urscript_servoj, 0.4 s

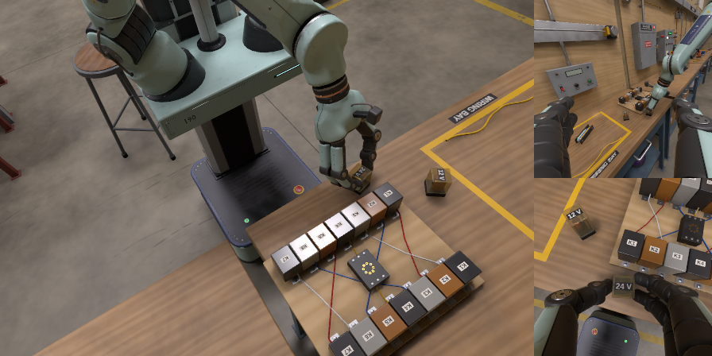R joints -30 41 1 111 127 -32 -13, 596 42 949, 40 8 -91, 23 -97 1, 28, tips 0 -25 175, 15 26 178, -15 25 177. L joints 53 -3 -5 129 38 99 -87, 436 377 1204, 72 -67 -15, -69 -72 -9, 152, tips 0 92 177, 15 -91 178, -15 -91 178. Torso joints 522. Camera 881 -257 1513, -55 20 -81, 51 85 -13
servoj([-0.5306, 0.7121, 0.0112, 1.9315, 2.2151, -0.5663, -0.2323]) # right
rq_move(208) # right
set_thumb([0.000, -0.025, 0.175]) # right
set_index([0.015, 0.026, 0.178]) # right
set_middle([-0.015, 0.025, 0.177]) # right
servoj([0.9232, -0.0463, -0.0846, 2.2468, 0.6647, 1.7234, -1.5194]) # left
rq_move(0) # left
set_thumb([0.000, 0.092, 0.177]) # left
set_index([0.015, -0.091, 0.178]) # left
set_middle([-0.015, -0.091, 0.178]) # left
set_torso([0.522])

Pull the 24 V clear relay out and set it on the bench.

rq_move(202) # right
set_thumb([0.000, -0.027, 0.175]) # right
set_index([0.015, 0.028, 0.178]) # right
set_middle([-0.015, 0.027, 0.177]) # right
